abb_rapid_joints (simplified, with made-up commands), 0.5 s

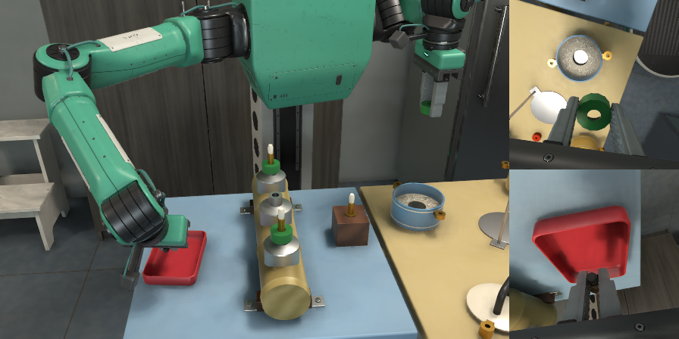R joints 96 57 -114 77 -58 102 -142, 528 -434 61, -58 23 -78, -35 -94 -1, 11. L joints 133 30 -121 113 -58 72 150, 490 111 244, 0 0 -100, -99 14 0, 36. Torso joints 523. Camera 1273 -452 627, -84 21 -49, 27 96 -4
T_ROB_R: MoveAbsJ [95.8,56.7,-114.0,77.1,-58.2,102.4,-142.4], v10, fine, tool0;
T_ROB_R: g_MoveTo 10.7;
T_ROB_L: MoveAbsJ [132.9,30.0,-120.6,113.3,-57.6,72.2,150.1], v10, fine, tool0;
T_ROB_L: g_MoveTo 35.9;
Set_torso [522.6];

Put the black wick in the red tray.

T_ROB_R: MoveAbsJ [94.8,56.4,-114.0,76.6,-58.4,101.9,-142.8], v20, fine, tool0;
T_ROB_R: g_MoveTo 0.0;
T_ROB_L: g_MoveTo 25.7;
